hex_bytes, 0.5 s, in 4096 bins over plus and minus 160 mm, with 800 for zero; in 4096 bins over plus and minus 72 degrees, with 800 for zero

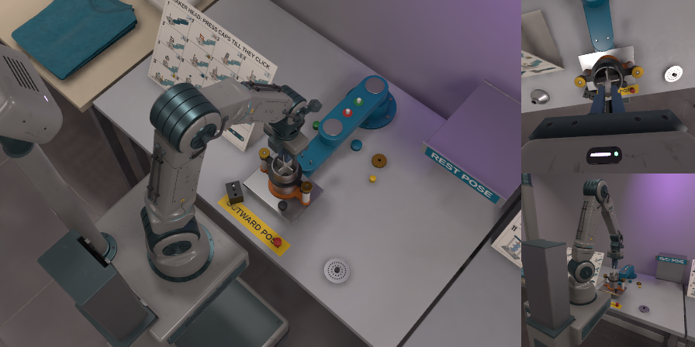R 28 1333 742, -1 100 -1, 67 0 -74, 11. Base. Camera 1555, -2 89 46, 100 3 0

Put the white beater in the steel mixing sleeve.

7FD7FEAE1800800800FF9800800800
